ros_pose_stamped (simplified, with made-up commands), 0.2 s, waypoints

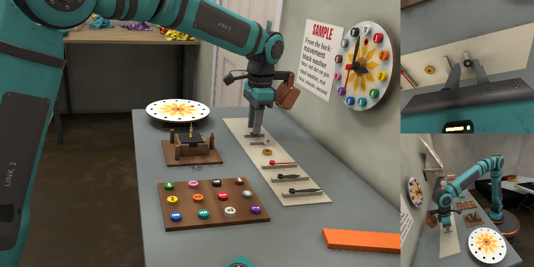R 735 293 34, 0 0 -100, 11 99 0, 32. Base. Camera 288 -531 414, 30 86 -41, 95 -31 5
pose: {position: {x: 0.7350, y: 0.2933, z: 0.0342}, orientation: {x: -0.055, y: -0.998, z: 0.001, w: 0.002}}
gripper: {position: 0.0316}
base: {forward: 0.0000, left: 0.0000, turn_left: 0.000}

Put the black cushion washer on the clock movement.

pose: {position: {x: 0.7363, y: 0.2938, z: 0.0324}, orientation: {x: -0.055, y: -0.998, z: 0.001, w: 0.000}}
base: {forward: 0.0000, left: 0.0001, turn_left: 0.000}
